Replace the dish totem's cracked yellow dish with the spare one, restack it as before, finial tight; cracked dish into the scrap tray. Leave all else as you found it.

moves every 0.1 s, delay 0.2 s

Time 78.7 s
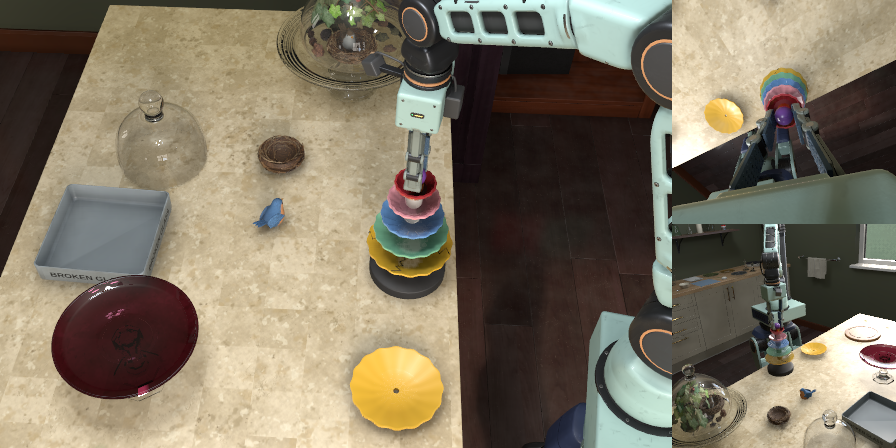C549 R528722469500600500493500600029e584618409

R501500499500440500500
R501500499500440500500
R501500499500440500500
R501500499500440500500
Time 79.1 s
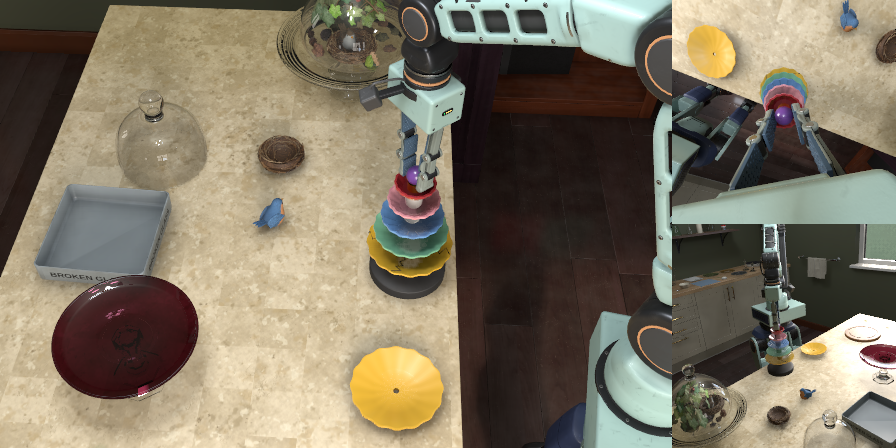C549 R528722469500600500424500565029e585618410

R501500499500441500500
R500500499500440500500
R500500499500444500500
R500500499500465500500
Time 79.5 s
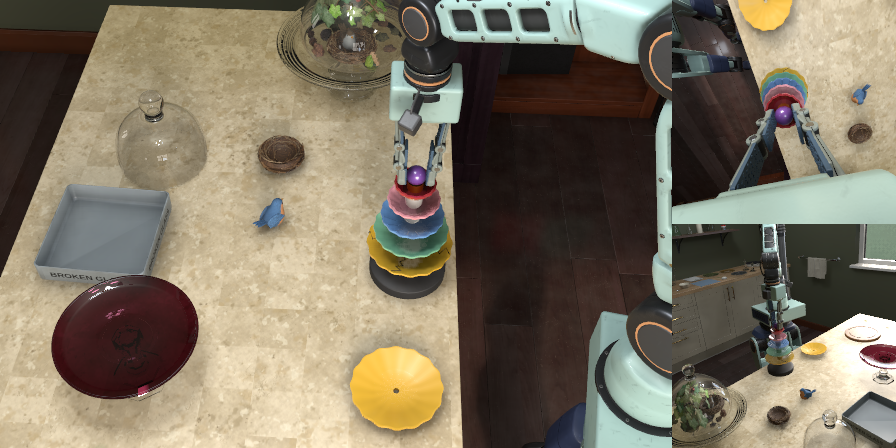C549 R528722469500600500402500481029e586618411

hold
hold
hold
R500500499500500500510
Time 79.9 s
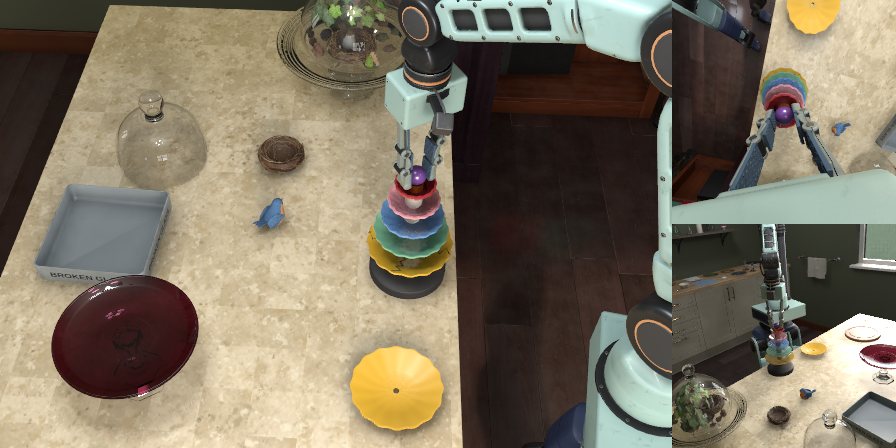C549 R529722469500600500412500452029e586618412

hold
hold
hold
R500500501500513500500
R500500501500537500500
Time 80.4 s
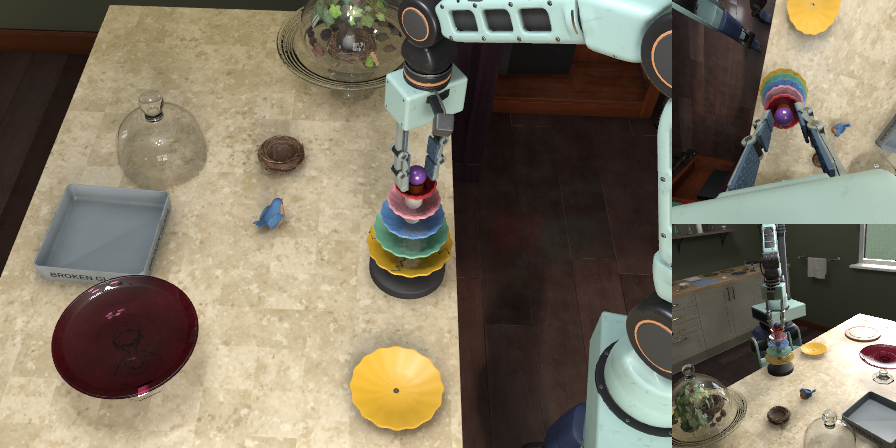C549 R529722468500600500412500452039e586618412

R500500500500554500500
R500500500500558500500
R500500500500559500500
R500500500500560500500
